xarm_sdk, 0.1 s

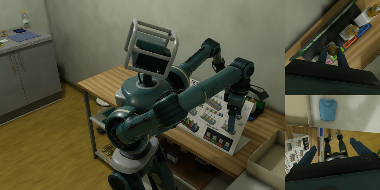R 413 -50 446, 0 0 -100, 0 -100 0, 110. L 215 765 111, 33 9 -94, 28 -96 0, 29. Base. Camera 554 -971 1073, -43 75 -50, 88 47 -4
right.set_servo_cartesian([413.3, -49.6, 445.6, -180.0, 0.0, 0.0])
right.set_gripper_position(850)
left.set_servo_cartesian([214.5, 764.7, 111.1, 179.9, -20.0, 16.1])
left.set_gripper_position(225)
base.move(0.0, 0.0, 0.0)

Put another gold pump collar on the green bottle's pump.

right.set_servo_cartesian([413.5, -49.5, 445.6, -180.0, 0.0, 0.0])
left.set_servo_cartesian([215.0, 765.4, 110.2, 179.9, -19.9, -1.9])
left.set_gripper_position(4)
base.move(-0.1, 0.0, 0.0)
